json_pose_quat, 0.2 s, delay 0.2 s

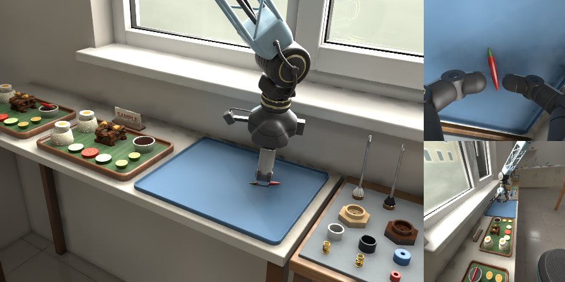R 725 -434 836, 11 9 -99, 96 25 13, 18, tips 0 -22 157, 30 123 159, 0 20 161, -30 122 159. Camera -68 -688 1336, 80 39 -45, 45 -89 2
{"arm": {"position": [0.725, -0.434, 0.836], "rotation": [0.015, 0.607, 0.792, 0.069], "gripper": 0.018, "thumb": [0.000, -0.022, 0.157], "index": [0.030, 0.123, 0.159], "middle": [0.000, 0.020, 0.161], "ring": [-0.030, 0.122, 0.159]}}

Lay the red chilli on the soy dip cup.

{"arm": {"position": [0.727, -0.435, 0.835], "rotation": [0.033, 0.530, 0.846, 0.054], "gripper": 0.019, "index": [0.030, 0.125, 0.157], "middle": [0.000, 0.019, 0.160], "ring": [-0.030, 0.125, 0.156]}}
